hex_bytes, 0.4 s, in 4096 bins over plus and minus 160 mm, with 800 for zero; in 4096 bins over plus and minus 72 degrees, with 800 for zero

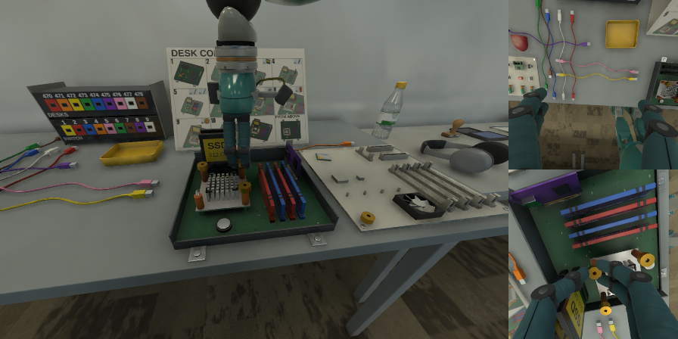R -25 161 290, 0 100 1, -7 1 -100, 9, tips 0 -14 145, 12 12 146, -12 12 147. L -425 -78 258, -1 100 0, 99 1 14, 126, tips 0 75 145, 12 -74 147, -12 -74 147. Base. Head -8 33. Camera 235, 0 54 84, 100 0 0

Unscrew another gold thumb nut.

8168017FD7FC802BD7DB880079F81480086C810800873812800800800800800800000800800800800800800800800800800800800800800
